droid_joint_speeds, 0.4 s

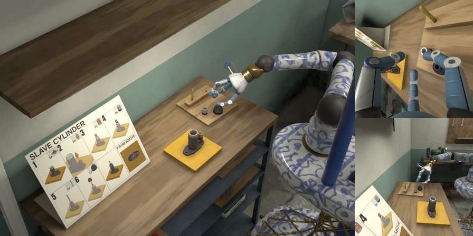R joints 72 92 89 125 96 -35 -11, 527 105 104, 42 71 -57, -29 -49 -82, 42, tips 0 -29 147, 25 14 147, -25 14 147. Torso joints 542. Camera -471 1300 1381, 53 -52 -67, -70 -72 0

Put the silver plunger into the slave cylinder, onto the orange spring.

[-0.04, 0.09, -0.05, -0.12, 0.04, -0.02, -0.17, 0.71, 0.000, 0.000, 0.000, 0.000, 0.000, 0.000, 0.000, 0.000, 0.000, -0.002]
